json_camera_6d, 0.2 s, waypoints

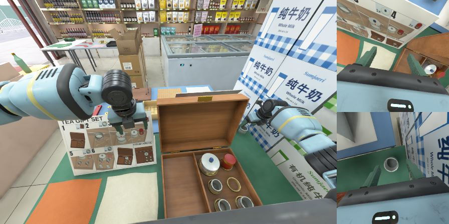R 518 82 731, -4 52 85, 99 -7 8, 70. L -139 67 450, -5 61 79, 96 -18 20, 85. Base. Head -6 42. Camera 632, 0 -74 -67
{"right": {"position": [0.518, 0.082, 0.731], "rotation": [-0.104, -0.850, 0.517, 0.994, -0.070, 0.085], "gripper": 0.070}, "left": {"position": [-0.139, 0.067, 0.450], "rotation": [-0.260, -0.769, 0.584, 0.964, -0.175, 0.199], "gripper": 0.085}, "base": [0.000, 0.000, 0.000], "head": [-0.099, 0.740]}

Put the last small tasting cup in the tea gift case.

{"right": {"position": [0.518, 0.082, 0.737], "rotation": [-0.095, -0.855, 0.509, 0.995, -0.066, 0.075], "gripper": 0.070}, "left": {"position": [-0.139, 0.068, 0.449], "rotation": [-0.260, -0.769, 0.584, 0.964, -0.176, 0.199], "gripper": 0.085}, "base": [0.000, 0.000, 0.000], "head": [-0.107, 0.744]}
